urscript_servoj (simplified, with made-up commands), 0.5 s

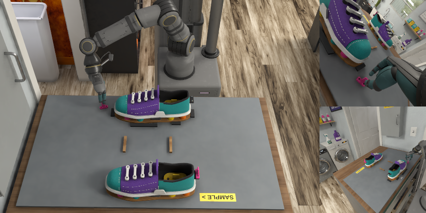R joints 26 24 -43 94 57 72 -102, 365 -320 918, 0 0 -100, 96 27 0, 7, tips 13 25 104, 13 53 105, 6 36 62. Torso joints 438. Base. Camera 1362 -111 1997, -67 1 -75, 1 100 1
servoj([0.4479, 0.4199, -0.7494, 1.6397, 0.9872, 1.2595, -1.7731])
rq_move(234)
set_thumb([0.013, 0.025, 0.104])
set_index([0.013, 0.053, 0.105])
set_middle([0.006, 0.036, 0.062])
set_torso([0.438])
set_base([0.000, 0.000, 0.0000])

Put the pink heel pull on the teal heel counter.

servoj([0.4547, 0.4322, -0.7400, 1.6612, 1.0016, 1.2400, -1.7993])
rq_move(255)
set_thumb([0.013, 0.033, 0.104])
set_index([0.014, 0.044, 0.105])
